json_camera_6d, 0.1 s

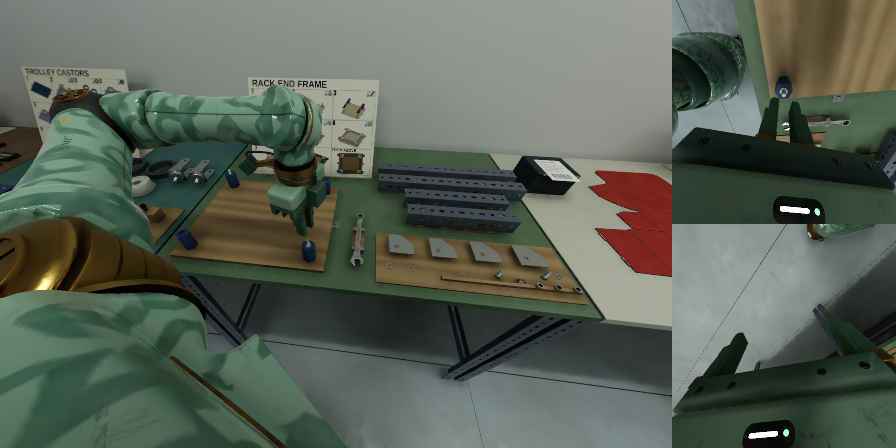R 487 329 16, 1 70 71, -74 -48 47, 110. L -63 4 460, 1 69 72, 42 -66 62, 16. Base. Head 42 46. Camera 448, 0 -70 -72
{"right": {"position": [0.487, 0.329, 0.016], "rotation": [-0.672, 0.532, -0.515, -0.741, -0.477, 0.474], "gripper": 0.110}, "left": {"position": [-0.063, 0.004, 0.460], "rotation": [-0.906, -0.300, 0.300, 0.424, -0.658, 0.623], "gripper": 0.016}, "base": [0.000, 0.000, 0.000], "head": [0.739, 0.800]}

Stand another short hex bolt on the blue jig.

{"right": {"position": [0.487, 0.329, 0.016], "rotation": [-0.672, 0.532, -0.515, -0.741, -0.477, 0.473], "gripper": 0.110}, "left": {"position": [-0.063, 0.004, 0.460], "rotation": [-0.906, -0.299, 0.299, 0.423, -0.658, 0.623], "gripper": 0.016}, "base": [0.004, -0.004, 0.000], "head": [0.737, 0.799]}
